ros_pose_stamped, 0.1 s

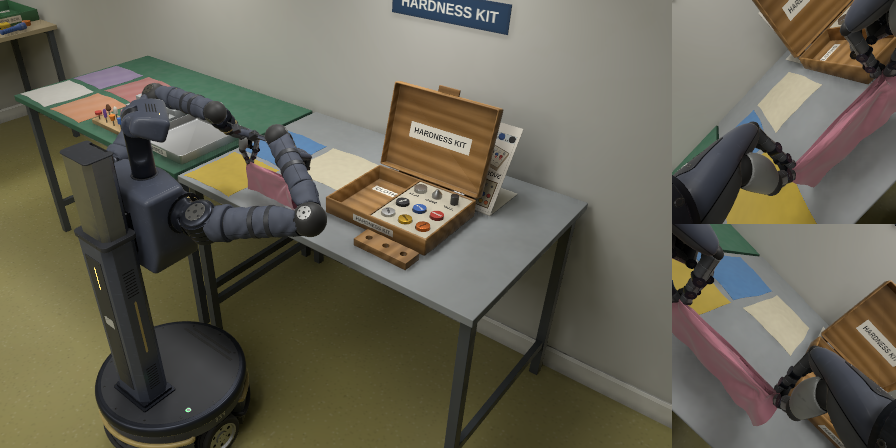R 442 -240 138, 0 0 -100, 98 18 0, 0, tips 14 34 125, 19 50 125, 7 49 126, -10 43 56, -22 42 51. L 444 -32 138, 0 0 -100, -97 24 0, 0, tips 15 -36 125, 23 -47 125, 7 -49 126, -10 -43 56, -22 -42 51. Base. Camera -839 -1489 1123, 64 54 -55, 64 -77 -1
right_pose: {position: {x: 0.4417, y: -0.2395, z: 0.1376}, orientation: {x: 0.640, y: 0.769, z: 0.000, w: 0.000}}
right_gripper: {position: 0.0001}
right_thumb: {thumb_x: 0.0138, thumb_y: 0.0345, thumb_z: 0.1249}
right_index: {index_x: 0.0194, index_y: 0.0497, index_z: 0.1253}
right_middle: {middle_x: 0.0069, middle_y: 0.0495, middle_z: 0.1261}
right_ring: {ring_x: -0.0098, ring_y: 0.0429, ring_z: 0.0557}
right_little: {little_x: -0.0218, little_y: 0.0418, little_z: 0.0507}
left_pose: {position: {x: 0.4440, y: -0.0315, z: 0.1377}, orientation: {x: 0.618, y: -0.786, z: -0.001, w: 0.001}}
left_gripper: {position: 0.0000}
left_thumb: {thumb_x: 0.0154, thumb_y: -0.0356, thumb_z: 0.1250}
left_index: {index_x: 0.0228, index_y: -0.0468, index_z: 0.1245}
left_middle: {middle_x: 0.0075, middle_y: -0.0489, middle_z: 0.1261}
left_ring: {ring_x: -0.0098, ring_y: -0.0427, ring_z: 0.0556}
left_little: {little_x: -0.0219, little_y: -0.0416, little_z: 0.0507}
base: {forward: 0.0000, left: 0.0000, turn_left: 0.000}

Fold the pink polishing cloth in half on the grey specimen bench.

right_pose: {position: {x: 0.4463, y: -0.2403, z: 0.1335}, orientation: {x: 0.639, y: 0.769, z: 0.000, w: 0.000}}
right_gripper: {position: 0.0000}
right_thumb: {thumb_x: 0.0179, thumb_y: 0.0633, thumb_z: 0.1128}
right_index: {index_x: 0.0191, index_y: 0.0359, index_z: 0.1196}
right_middle: {middle_x: 0.0044, middle_y: 0.0365, middle_z: 0.1187}
right_ring: {ring_x: -0.0100, ring_y: 0.0428, ring_z: 0.0556}
right_little: {little_x: -0.0214, little_y: 0.0415, little_z: 0.0510}
left_pose: {position: {x: 0.4483, y: -0.0309, z: 0.1336}, orientation: {x: 0.618, y: -0.786, z: -0.001, w: 0.001}}
left_thumb: {thumb_x: 0.0182, thumb_y: -0.0650, thumb_z: 0.1122}
left_index: {index_x: 0.0191, index_y: -0.0344, index_z: 0.1188}
left_middle: {middle_x: 0.0041, middle_y: -0.0347, middle_z: 0.1179}
left_ring: {ring_x: -0.0100, ring_y: -0.0428, ring_z: 0.0555}
left_little: {little_x: -0.0214, little_y: -0.0414, little_z: 0.0509}
